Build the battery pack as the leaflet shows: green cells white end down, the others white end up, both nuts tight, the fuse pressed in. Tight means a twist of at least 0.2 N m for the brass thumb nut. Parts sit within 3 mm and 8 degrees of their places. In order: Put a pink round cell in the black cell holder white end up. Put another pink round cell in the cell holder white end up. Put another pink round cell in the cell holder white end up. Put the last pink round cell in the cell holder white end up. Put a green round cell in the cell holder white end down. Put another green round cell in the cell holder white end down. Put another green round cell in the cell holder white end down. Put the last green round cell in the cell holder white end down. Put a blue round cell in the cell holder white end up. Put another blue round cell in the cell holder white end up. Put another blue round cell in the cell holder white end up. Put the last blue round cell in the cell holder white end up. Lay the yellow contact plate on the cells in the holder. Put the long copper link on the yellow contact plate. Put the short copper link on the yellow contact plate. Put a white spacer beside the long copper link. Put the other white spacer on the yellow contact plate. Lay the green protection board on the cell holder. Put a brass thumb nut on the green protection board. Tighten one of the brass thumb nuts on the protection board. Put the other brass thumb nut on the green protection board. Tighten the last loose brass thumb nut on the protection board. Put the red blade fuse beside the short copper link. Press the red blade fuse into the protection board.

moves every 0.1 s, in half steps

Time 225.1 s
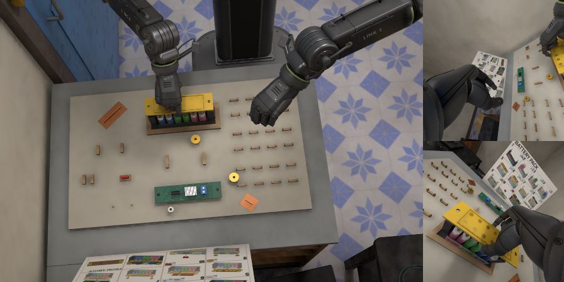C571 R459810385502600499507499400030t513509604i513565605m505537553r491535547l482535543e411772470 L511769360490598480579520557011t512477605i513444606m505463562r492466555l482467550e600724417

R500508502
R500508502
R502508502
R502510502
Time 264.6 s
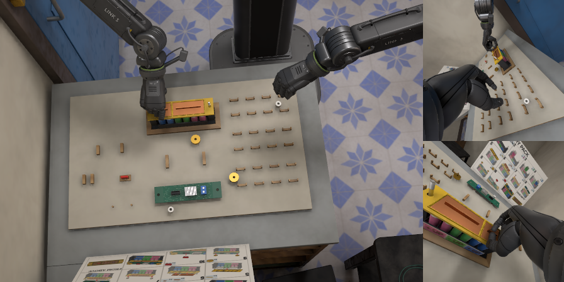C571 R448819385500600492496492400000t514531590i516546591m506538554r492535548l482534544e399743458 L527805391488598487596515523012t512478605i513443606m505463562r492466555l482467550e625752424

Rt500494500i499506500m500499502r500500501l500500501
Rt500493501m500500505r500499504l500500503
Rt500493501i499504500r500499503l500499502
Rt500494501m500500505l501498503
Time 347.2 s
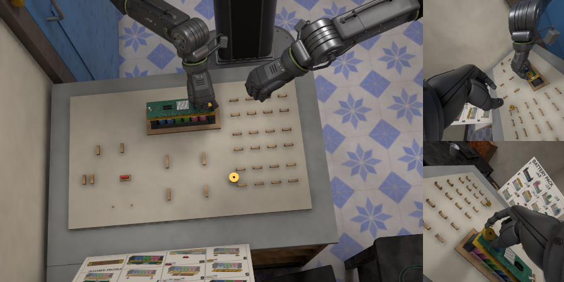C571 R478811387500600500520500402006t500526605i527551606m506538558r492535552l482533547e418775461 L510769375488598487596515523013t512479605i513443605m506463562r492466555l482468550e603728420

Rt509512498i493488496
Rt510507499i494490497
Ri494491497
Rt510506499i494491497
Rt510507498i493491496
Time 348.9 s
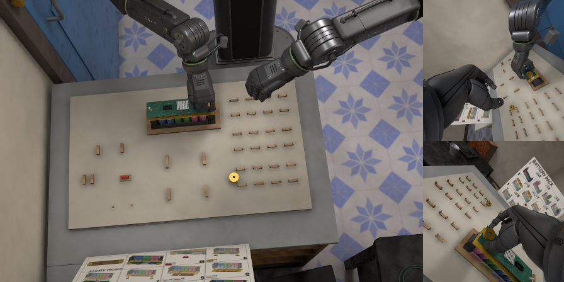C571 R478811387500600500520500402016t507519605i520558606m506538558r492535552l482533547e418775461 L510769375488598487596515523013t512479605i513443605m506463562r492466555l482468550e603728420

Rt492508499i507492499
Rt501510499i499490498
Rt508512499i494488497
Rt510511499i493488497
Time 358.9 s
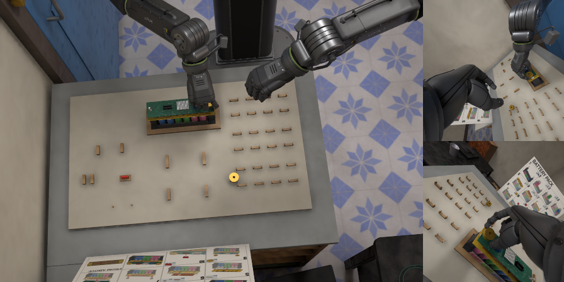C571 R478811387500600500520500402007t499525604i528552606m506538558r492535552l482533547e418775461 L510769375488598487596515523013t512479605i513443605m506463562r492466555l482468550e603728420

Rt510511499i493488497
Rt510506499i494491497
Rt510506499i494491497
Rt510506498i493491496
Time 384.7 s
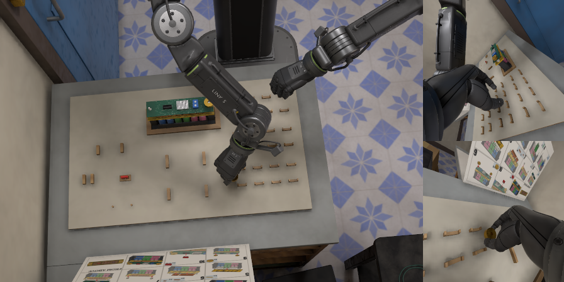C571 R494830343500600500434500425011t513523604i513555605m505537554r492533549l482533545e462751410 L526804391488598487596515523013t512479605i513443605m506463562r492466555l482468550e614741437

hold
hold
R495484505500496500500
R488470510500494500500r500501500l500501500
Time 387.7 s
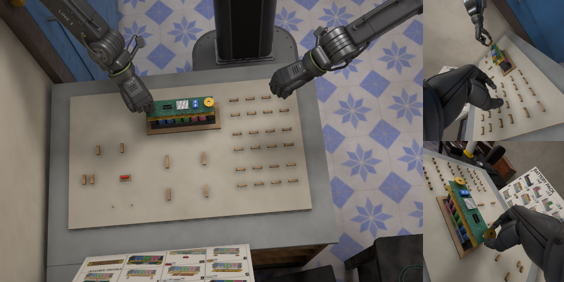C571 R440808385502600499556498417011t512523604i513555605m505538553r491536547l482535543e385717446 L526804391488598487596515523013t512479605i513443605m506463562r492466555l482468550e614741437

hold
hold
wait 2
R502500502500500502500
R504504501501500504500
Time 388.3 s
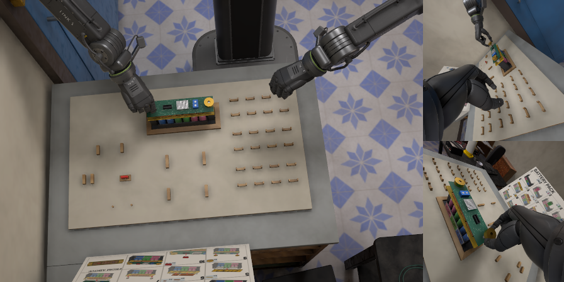C571 R440808384502600499556498417011t512523604i513555605m505538553r491536547l482535543e385718446 L526804391488598487596515523013t512479605i513443605m506463562r492466555l482468550e614741437

R504506501501500506500t502511497i501491498
R504506501
R502506502
R502506502
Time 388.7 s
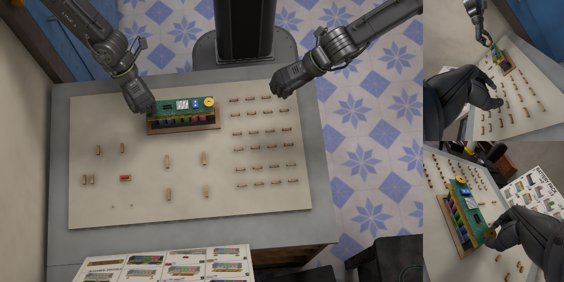C571 R440809384499600500556500417011t513524604i513556605m505538553r491536547l482535543e386718445 L526804391488598487596515523013t512479605i513443605m506463562r492466555l482468550e614741437

R502498502
Rt500509498
hold
hold
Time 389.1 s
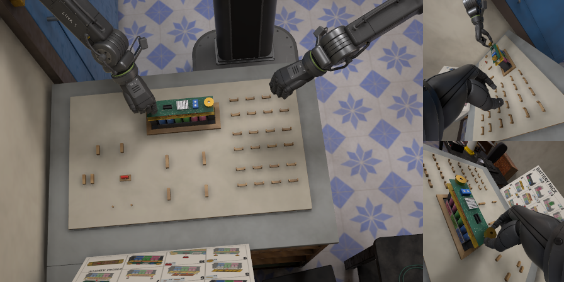C571 R440809384499600500556500417011t513524604i513556605m505538553r491536547l482535543e386718445 L526804391488598487596515523013t512479605i513443605m506463562r492466555l482468550e614741437

hold
hold
R500496502
R500494502
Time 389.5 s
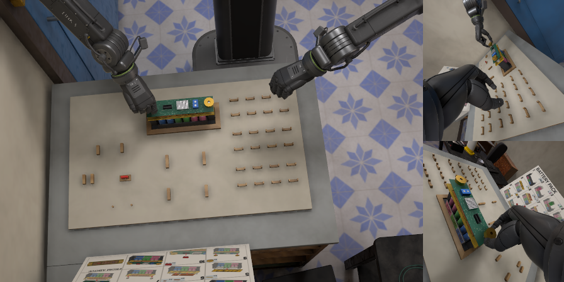C571 R440809384499600500556500417011t513524604i513556605m505538553r491536547l482535543e386718445 L526804391488598487596515523013t512479605i513443605m506463562r492466555l482468550e614741437

hold
hold
hold
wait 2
R500498502498500498500t499510497i502489497
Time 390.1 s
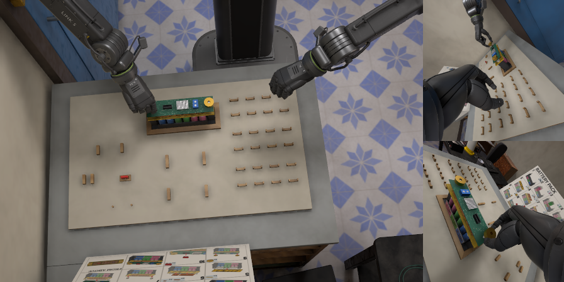C571 R440808384499600500556500417011t513524604i513556605m505538553r491536547l482535543e385718445 L526804391488598487596515523013t512479605i513443605m506463562r492466555l482468550e614741437

R499498504497500495500
R497498504497500493500
R499500504
R499502504
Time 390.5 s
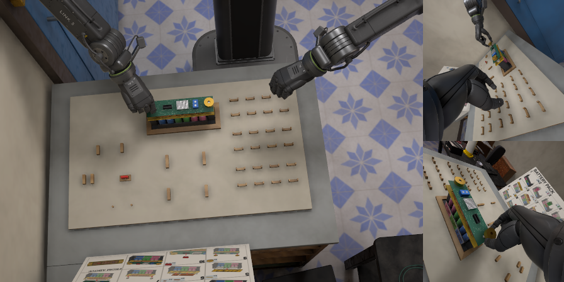C571 R440808384502600498556497417011t512524604i514556605m505538553r491536547l482535543e385718446 L526804391488598487596515523013t512479605i513443605m506463562r492466555l482468550e614741437

R502504502
R502506502
R502506502
R502506502
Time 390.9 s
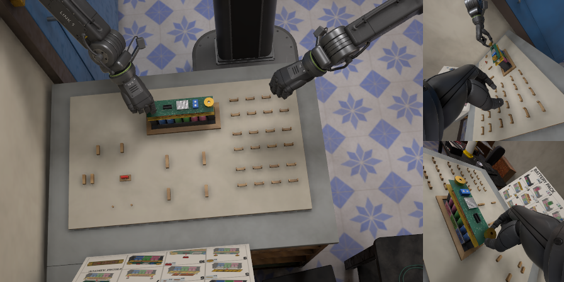C571 R440809384503600498556497417011t512524604i514556605m505538553r491536547l482535543e385719446 L526804391488598487596515523013t512479605i513443605m506463562r492466555l482468550e614741437

R502506502
R502506502
Rt502509498
hold
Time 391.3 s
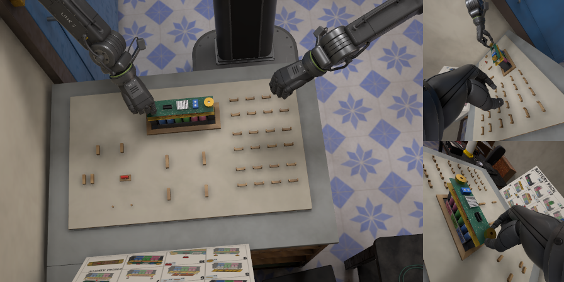C571 R440810384503600498556497417011t512523604i514556605m505538553r491536547l482535543e385719445 L525804391488598487596515523013t512479605i513443605m506463562r492466555l482468550e614741437

hold
R502498502500504500500
R502498502500510500500
R502498502500520502500
R500498502502532502500
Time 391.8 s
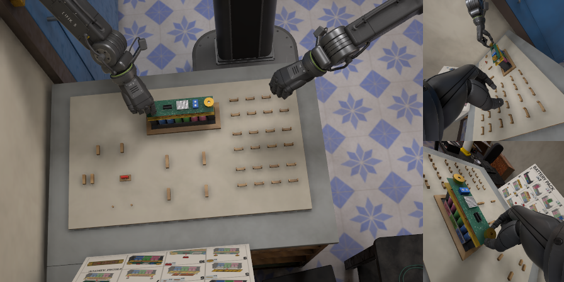C571 R440810384502600498552498414011t512523604i514556605m505538553r491536547l482535543e385720446 L525804391488598487596515523013t512479605i513443605m506463562r492466555l482468550e614741437

R502498502502544502500
R502498502502550502500
R502498502502538502500
R500498502500522502500
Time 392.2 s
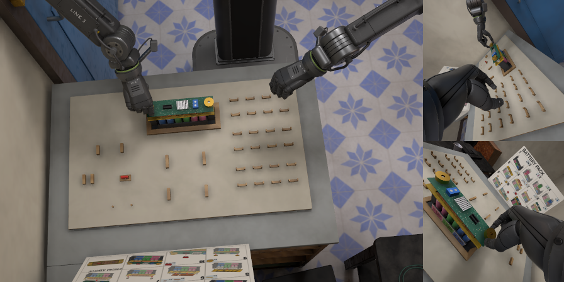C571 R440810385501600500529499404011t512523604i514556605m505538553r491536547l482535543e385723447 L526804391488598487596515523013t512479605i513443605m506463562r492466555l482468550e614741437

hold
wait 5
R499500504
hold
hold
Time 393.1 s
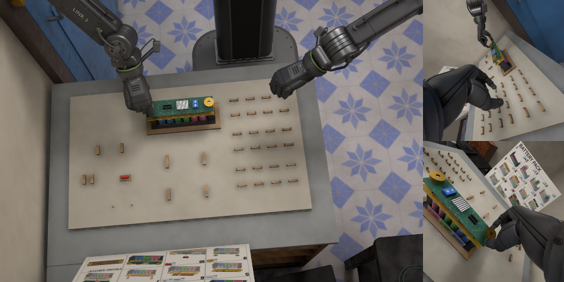C571 R440810384500600499526499403011t513523604i514556605m505538553r491536547l482535543e386723447 L526804391488598487596515523013t512479605i513443605m506463562r492466555l482468550e614741437

Rt501510497i501490497
Rt500500499i500500499m500500501r500500501l500500501
Rt499495500i500505500m500500502r500499502
Rt496496500i504504500m500500503l500499502
Rt490499500i509500500r500499502
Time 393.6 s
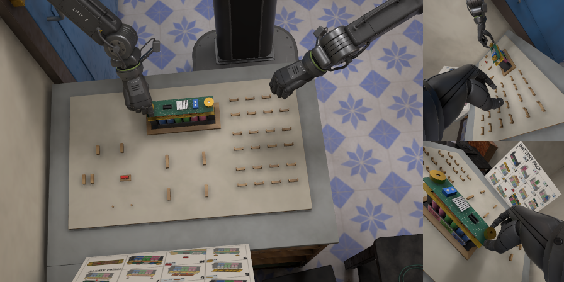C571 R439811385500600499526499403016t510520604i516560605m505538555r491535549l481535545e385723447 L526804391488598487596515523013t512479605i513443605m506463562r492466555l482468550e614741437

Rt487504500i513495500m500500502r500500502l501499502
Rt488507500i511493500
Rt495508500i505492500m500500501
Rt503510500i498490499m500500501r500500501l500500501
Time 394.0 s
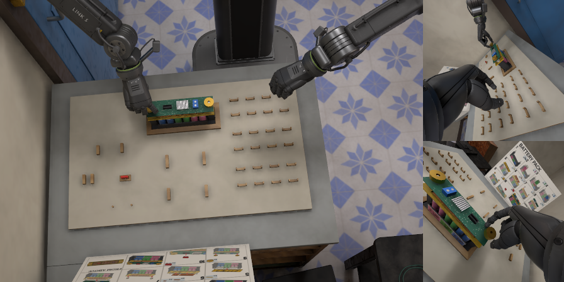C571 R439811385500600499526499403006t498527604i528552605m505538557r491535551l482534546e385723447 L526804391488598487596515523013t512479605i513443605m506463562r492466555l482468550e614741437

Rt509512499i494488497
Rt511508500i494490497m500500501
Ri494492497
Rt509505499i493492497
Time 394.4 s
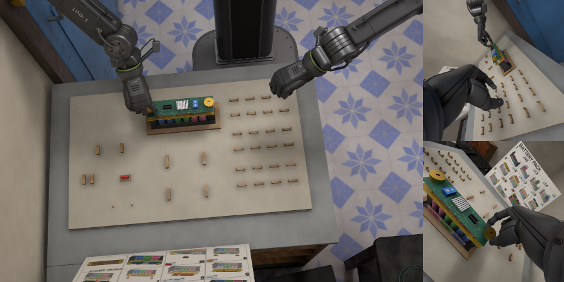C571 R439810385500600499526499403002t502530605i526550605m505538558r491535551l482534547e385723447 L526804391488598487596515523013t512479605i513443605m506463562r492466555l482468550e614741437

Rt510506498
Rt511506497i493491496m500500501
Rt511507497i493491496r500500501
Rt511509497i493490496
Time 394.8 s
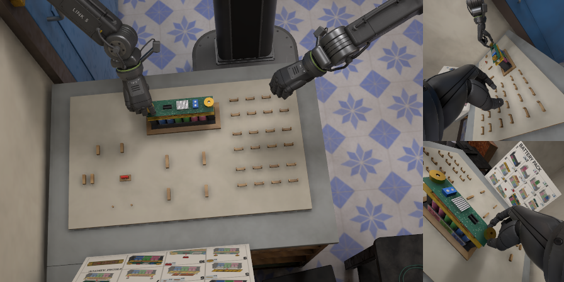C571 R440811384500600499526499403008t508525604i520554606m505538559r491535552l482534547e386723447 L526804391488598487596515523013t512479605i513443605m506463562r492466555l482468550e614741437

Rt510510497i494489496
Rt509511497
Rt504499500i496500500
Rt503497500i498503500
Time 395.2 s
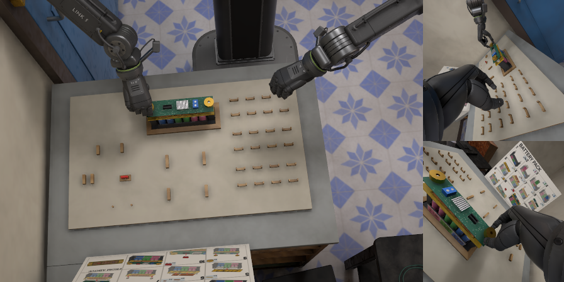C571 R439811385500600499526499403011t514523605i513557606m505538559r491535552l482534547e385723447 L526804391488598487596515523013t512479605i513443605m506463562r492466555l482468550e614741437

Rt502495500i499504500
Rt499496500
Rt492498500i506501500
Rt486502500i513497500
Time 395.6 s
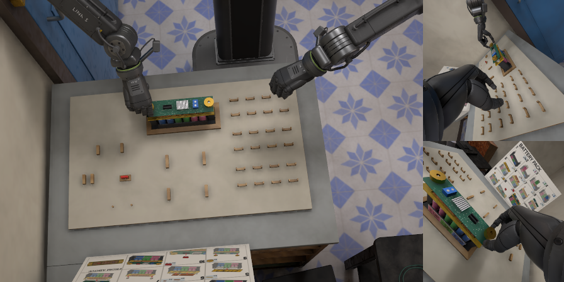C571 R439811385500600499526499403017t511519605i516560606m505538559r491535552l482534547e385723447 L526804391488598487596515523013t512479605i513443605m506463562r492466555l482468550e614741437

Rt484507500i516494500l501500501
Rt489508500i510492500
Rt498510499i501491499
Rt507512499i495489498
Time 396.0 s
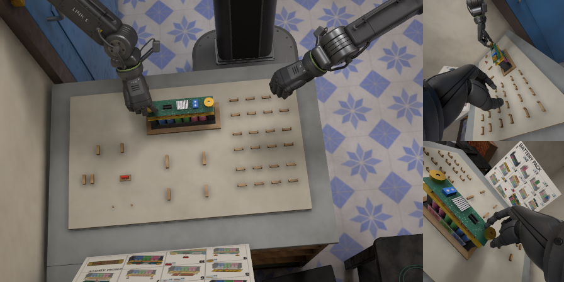C571 R439811385500600499526499403003t499529605i527551606m505538559r491535552l482534548e385723447 L526804391488598487596515523013t512479605i513443605m506463562r492466555l482468550e614741437

Rt510512498i493488496
Rt510506499i494491497
Ri494492497
Rt510505499i493492497
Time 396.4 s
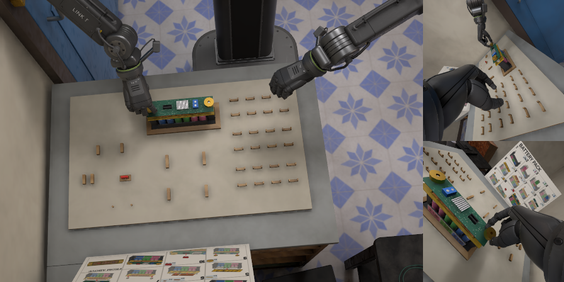C571 R439811385500600499526499403002t502529604i525551606m505538559r491535552l482534548e386723447 L526804391488598487596515523013t512479605i513443605m506463562r492466555l482468550e614741437

Rt511506498i493492496
Ri493491496
Rt511508497i493490496
Rt511510496i494489496
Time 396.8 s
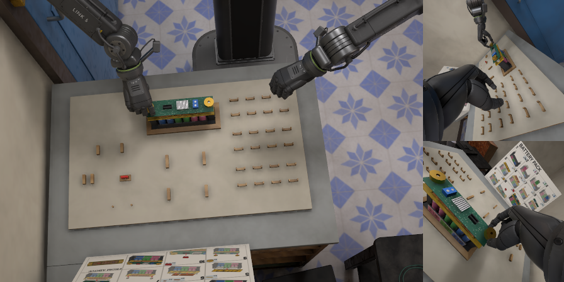C571 R440811385500600499526499403008t507525605i519555606m505538559r491535552l482534548e386723447 L526804391488598487596515523013t512479605i513443605m506463562r492466555l482468550e614741437

Rt510511496i495489496
Rt509512496
Rt504499500i498501500
Rt502495500i499504500
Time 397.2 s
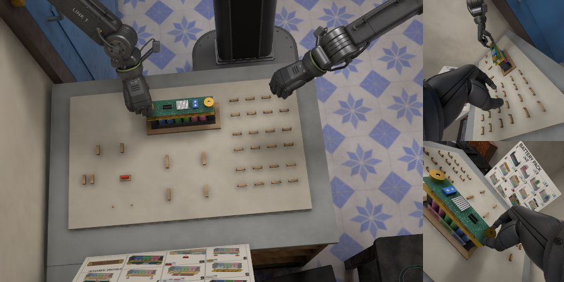C571 R439811385500600499526499403012t515523604i512557606m505538559r491535552l482534548e386723447 L525804391488598487596515523013t512479605i513443605m506463562r492466555l482468550e614741437

hold
Rt495496500i504502500
Rt488501500i511499500
Rt484505500i515495500
